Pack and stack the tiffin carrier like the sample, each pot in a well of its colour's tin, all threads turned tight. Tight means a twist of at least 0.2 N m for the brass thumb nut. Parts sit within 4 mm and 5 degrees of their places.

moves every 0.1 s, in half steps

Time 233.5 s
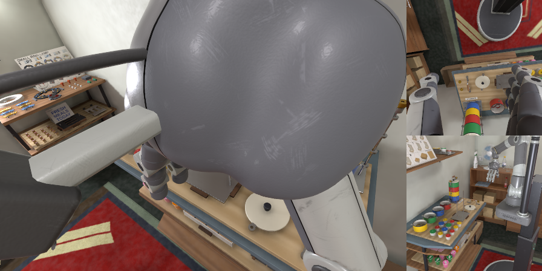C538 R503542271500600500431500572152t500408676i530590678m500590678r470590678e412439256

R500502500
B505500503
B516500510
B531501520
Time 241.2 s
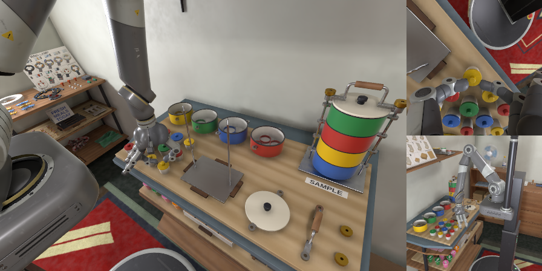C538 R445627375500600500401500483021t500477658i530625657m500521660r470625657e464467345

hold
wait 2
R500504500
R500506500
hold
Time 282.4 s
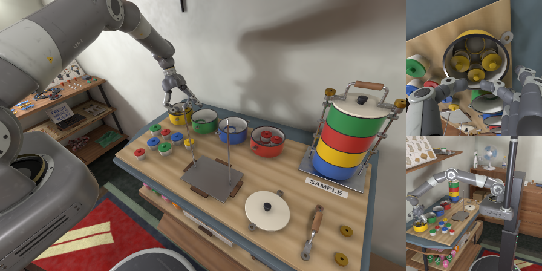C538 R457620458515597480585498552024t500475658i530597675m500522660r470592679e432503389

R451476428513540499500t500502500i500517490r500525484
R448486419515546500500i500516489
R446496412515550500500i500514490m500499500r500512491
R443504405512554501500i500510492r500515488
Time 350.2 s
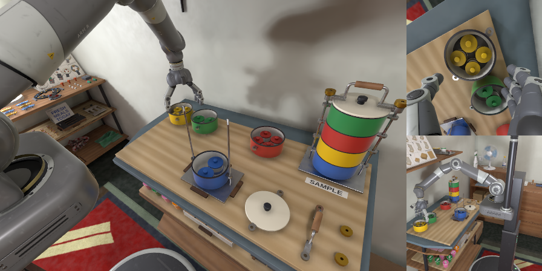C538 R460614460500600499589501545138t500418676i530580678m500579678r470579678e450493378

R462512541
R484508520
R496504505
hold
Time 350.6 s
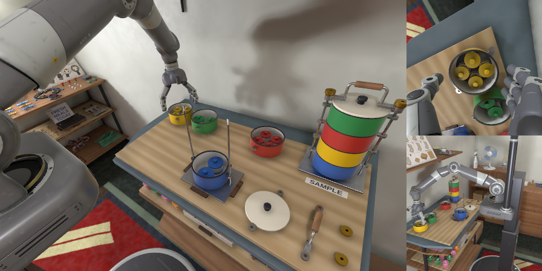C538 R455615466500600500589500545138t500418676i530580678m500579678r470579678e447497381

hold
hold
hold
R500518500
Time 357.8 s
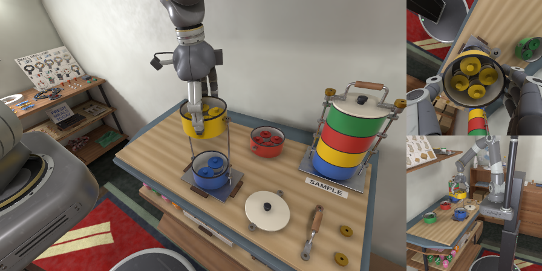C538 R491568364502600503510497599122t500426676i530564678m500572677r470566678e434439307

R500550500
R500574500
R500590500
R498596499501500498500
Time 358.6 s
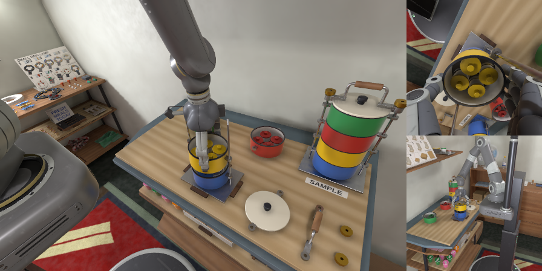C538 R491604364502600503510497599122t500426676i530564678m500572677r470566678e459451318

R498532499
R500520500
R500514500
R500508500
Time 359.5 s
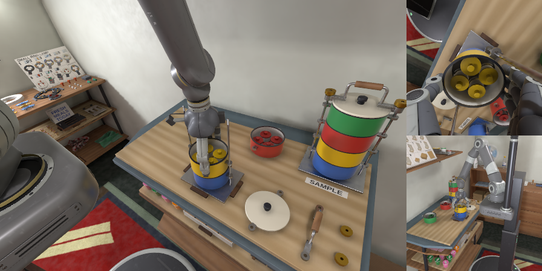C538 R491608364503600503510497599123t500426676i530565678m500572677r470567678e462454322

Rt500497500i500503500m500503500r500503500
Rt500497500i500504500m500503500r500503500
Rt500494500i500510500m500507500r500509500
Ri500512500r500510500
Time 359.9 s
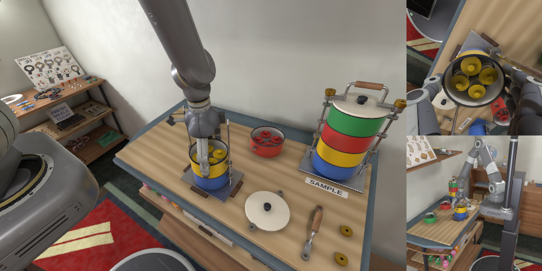C538 R491608364503600503510497599132t500421676i530570678m500577678r470571678e462454322

Rm500503500
Rt500499500
hold
hold
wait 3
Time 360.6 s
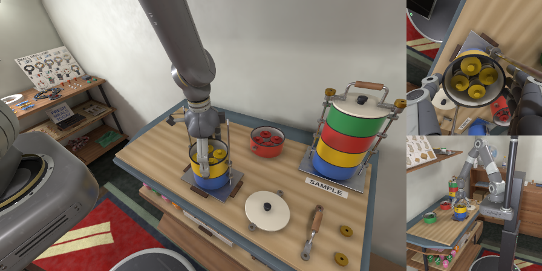C538 R491608364503600503510497599139t500418676i530579678m500580678r470579678e462454322

R499474502
R499446502
R506444508
R516456523498498501500
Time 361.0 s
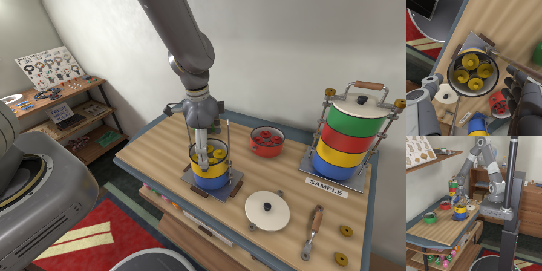C538 R491599365503600503510496599139t500418676i530579678m500580678r470579678e457450317

R538466550498496501500e507504498
R554476575499494502500
R568496585499492502500
R579516588498488501500
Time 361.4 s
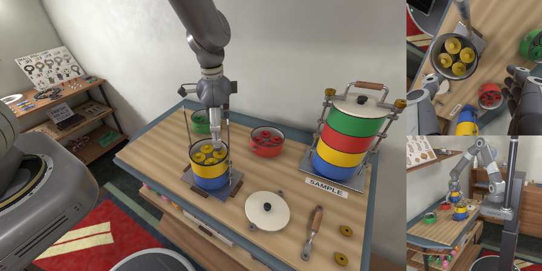C538 R502593379502600502505498600139t500418676i530579678m500580678r470579678e463455321

R591530575498490499500
R602534558500492500500
R610540537500494500500
R611546525501496498500
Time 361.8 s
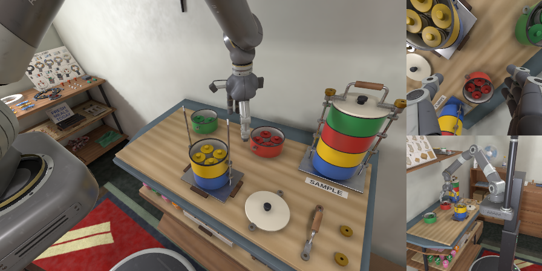C538 R525600392500600500498500600139t500418676i530579678m500580678r470579678e478472330

R608556524501494498500
R597564525501492498500
R573558520501494498500
R550542514501496498500
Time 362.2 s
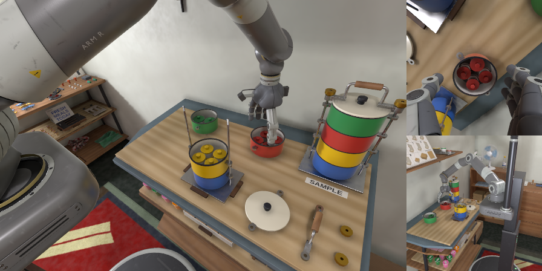C538 R545613397499600499494501600139t500418676i530579678m500580678r470579678e489492336

R525522507
hold
hold
hold
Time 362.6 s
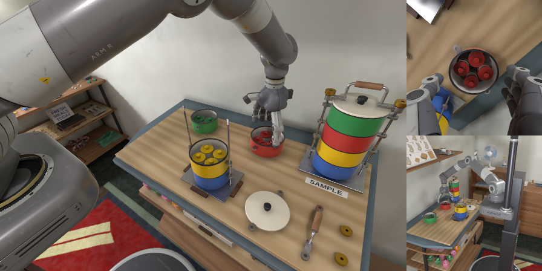C538 R549615398500600500493500600139t500418676i530579678m500580678r470579678e491496337

hold
R500518500500498500500
R498534499
R498544499
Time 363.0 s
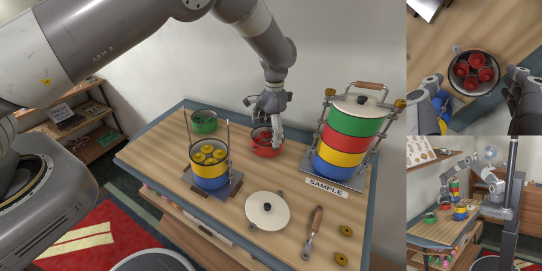C538 R548619398500600500492500600139t500418676i530579678m500580678r470579678e491498338

R500544500t500506500i500497500m500494501r500496500
R498540499t500514500i500489500m500487501r500489500
R500532500i500489500m500487500r500489500
R500518500t500505501i500489500m500488500r500489500
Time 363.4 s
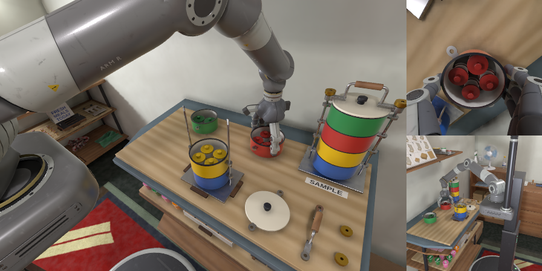C538 R548626398500600499492500600125t500425676i530573678m500573678r470572678e493503339

Rt500499501i500501500m500498501r500501500
R500506500t500509503i500499501m500494502r500499501
Rt500519503i500496501m500491502r500495501
Rt500522503i500492501m500488502r500492501
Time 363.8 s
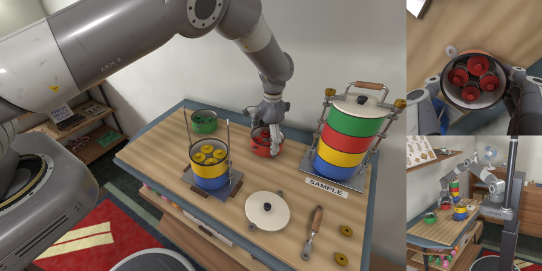C538 R548628398500600500492500600126t500424676i530568679m500573678r470568679e493503339

Rt500523501i500490500m500483501r500489500
Ri500489500m500481501
hold
Ri500490501
Ri500491501m500482502
R499500502
R494490498500506500500
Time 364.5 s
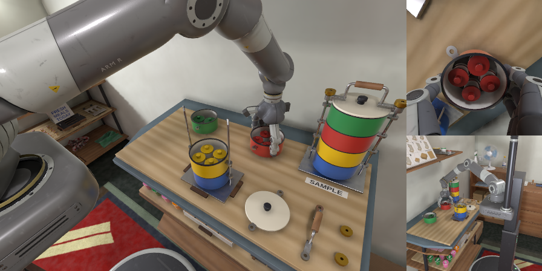C538 R548628398500600500492500600123t500427676i530567679m500573677r470567678e493503339

R487476496500514500500e493466488
R470450488500528500500e482438483
R451430482500542500500e466410482
R438416477500552500500e453396481
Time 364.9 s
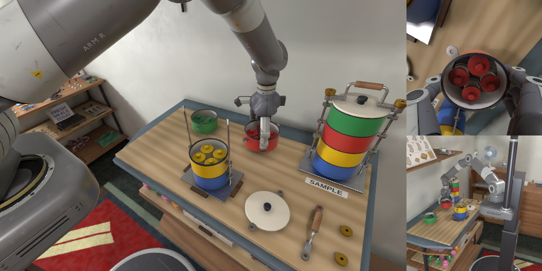C538 R542618396500600500513499599123t500427676i530567679m500574677r470567678e489491336

R431412472500556500500e443394480
R426418469498558501500e436398478
R421422470499556502500
R427422480499558502500
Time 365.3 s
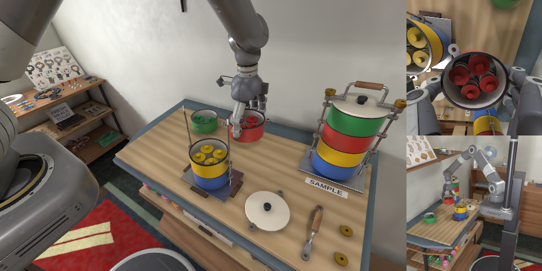C538 R523597389501600501559499581122t500427676i530567679m500573678r470566678e475469331

R431420485497560503500
R434418484497560503500
R433418473499556502500
R432424454499544502500
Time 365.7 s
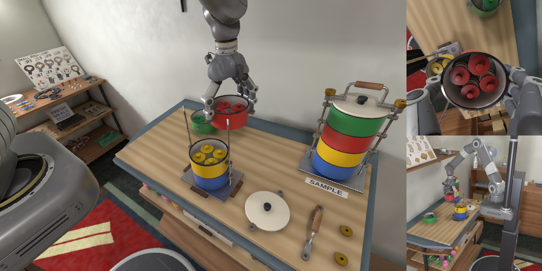C538 R508579384501600501588499548122t500427676i530567679m500573678r470566678e457453327

R433434436499532502500
R437446427499522502500
R442456424498514501500
R456470436498508501500
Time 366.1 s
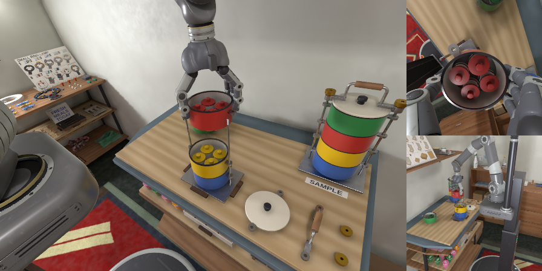C538 R494568368501600501594499533122t500427676i530567679m500573678r470566678e438441316

R469484456
R486494477
hold
R502502501499500502500
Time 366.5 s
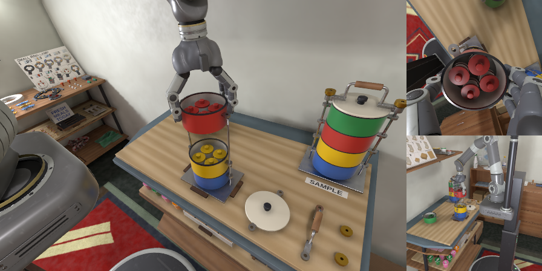C538 R491566364501600500595499533122t500427676i530567679m500573678r470566678e432439312

hold
hold
R499500498502494499500
R499500498505490495500
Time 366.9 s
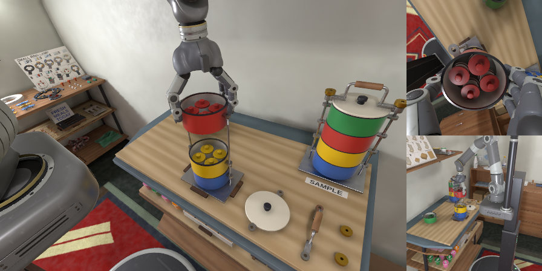C538 R492567364501600502594498535122t500427676i530567679m500573678r470566678e432439312

hold
hold
R501500498
R501500498
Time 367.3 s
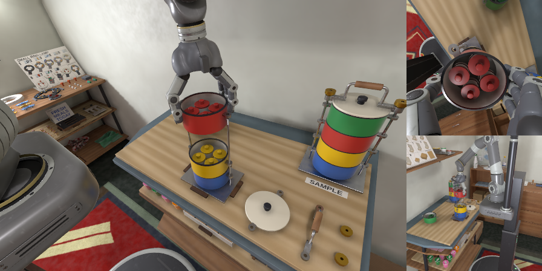C538 R492566364502600503593497537122t500427676i530567679m500573678r470566678e430438311

hold
hold
R499506502500498500500
R499510502500496500500
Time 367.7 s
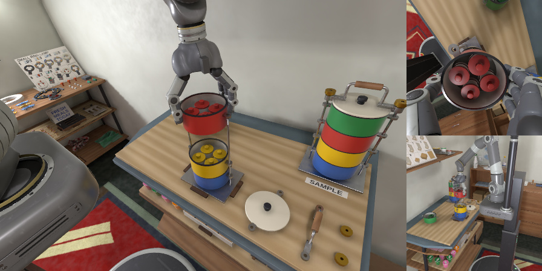C538 R492567364502600503593497538122t500427676i530567679m500573678r470566678e431438311

R498510499
R498510499
R500510500
R500508500
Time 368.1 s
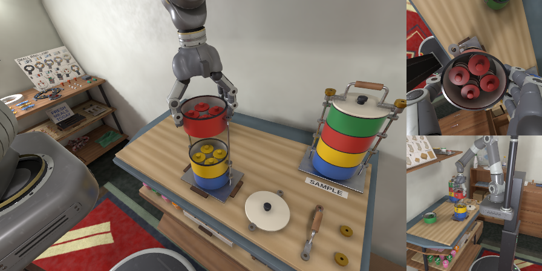C538 R491569364502600503592497538122t500427676i530567679m500573678r470566678e432439312

R500504500
R500502500
hold
hold
R500520500
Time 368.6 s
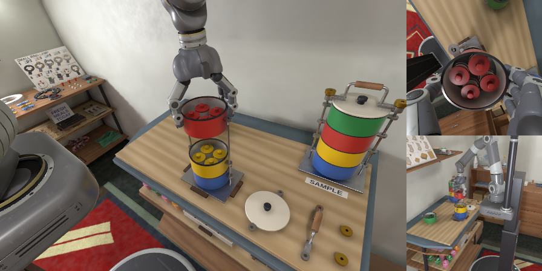C538 R492570364502600503592497538122t500427676i530567679m500573678r470566678e433439312

R500544500
R500568500501498498500
R500580500
R498576499
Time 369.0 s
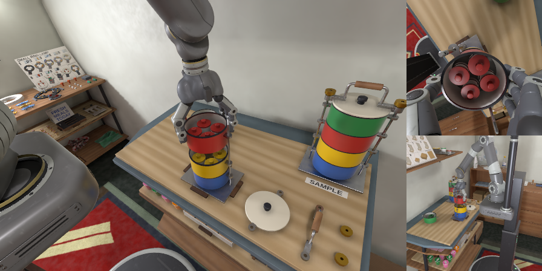C538 R492586364503600503592497539122t500427676i530567679m500573678r470566678e441442317

R500562500
R498540499
R498522499
R500516500
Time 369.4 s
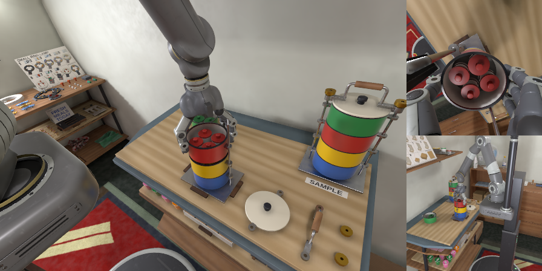C538 R491594364503600503592496539122t500427676i530567679m500573678r470566678e448446321

R500514500
R500508500
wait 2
R500504500t500515502i500493501m500486502r500493501
R500502500t500505501i500498500m500495501r500498500
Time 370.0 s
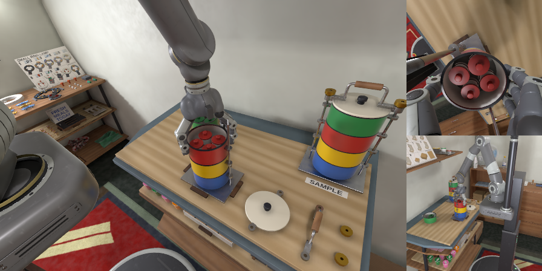C538 R491595364503600503592496539123t500427676i530567679m500573678r470566678e449447322

Rt500499500i500501500m500501500r500501500
Rt500498500i500502500m500502500r500502500
Rt500497500i500503500m500503500r500503500
Rt500496500i500504500m500504500r500504500
Rt500494500i500510500m500507500r500511500
Rt500495500m500503500
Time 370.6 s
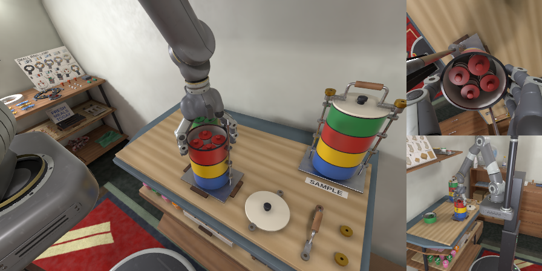C538 R491595364503600503592496539137t500420676i530575679m500580678r470575679e449447322

hold
hold
Ri500501499
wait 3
R500472500
